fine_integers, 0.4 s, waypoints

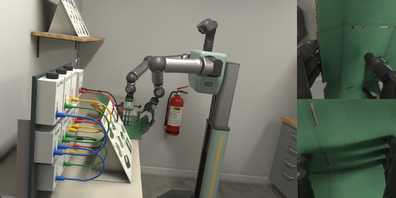R 542 -67 867, 1 1 -100, 3 100 1, 126, tips 0 -77 144, 23 75 146, 0 75 146, -23 74 146. L 429 67 907, 34 0 -94, 94 -1 34, 66, tips 0 42 145, 23 -42 147, 0 -42 147, -23 -42 147. Base. Camera 579 1816 1451, -9 -97 -21, -99 6 13
54159,-6729,86665,495,31283,99,12610,0,-7665,14446,2303,7532,14615,0,7456,14620,-2303,7439,14618,42856,6695,90683,20418,20256,3533,6592,0,4152,14500,2303,-4217,14687,0,-4210,14686,-2303,-4202,14686,0,0,0

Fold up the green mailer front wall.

53479,-7022,85415,569,31393,100,11871,0,-7273,14635,2303,7224,14818,0,7075,14761,-2303,7077,14751,48266,6674,91481,21408,21181,1984,6236,0,4178,14490,2303,-3804,14587,0,-3794,14581,-2303,-3781,14580,2,10,5
